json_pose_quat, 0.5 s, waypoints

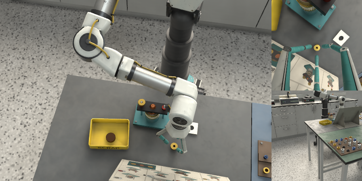R 464 118 829, 0 0 -100, -26 97 0, 44, tips 0 -28 199, 24 14 199, -25 14 199. Base. Camera 937 137 2065, -46 -17 -87, -34 94 -1
{"arm": {"position": [0.464, 0.118, 0.829], "rotation": [0.002, 0.130, -0.991, -0.002], "gripper": 0.044, "thumb": [0.000, -0.028, 0.199], "index": [0.024, 0.014, 0.199], "middle": [-0.025, 0.014, 0.199]}, "base": [0.000, 0.000, 0.000]}

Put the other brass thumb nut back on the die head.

{"arm": {"position": [0.465, 0.120, 0.792], "rotation": [-0.002, 0.229, -0.973, -0.004], "thumb": [0.000, -0.029, 0.199], "index": [0.025, 0.014, 0.199], "middle": [-0.025, 0.015, 0.199]}}
